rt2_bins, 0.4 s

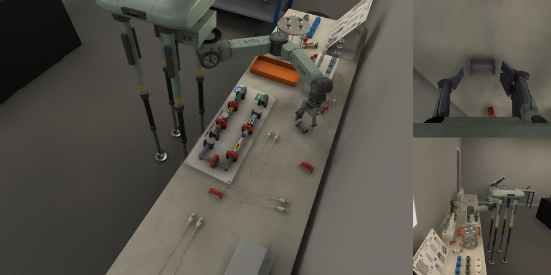R 785 -60 52, 0 0 -100, -81 59 0, 76. Base. Camera 689 -1024 1080, -25 53 -81, 91 41 -1

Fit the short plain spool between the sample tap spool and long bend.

0 128 128 125 128 128 128 202 128 128 128
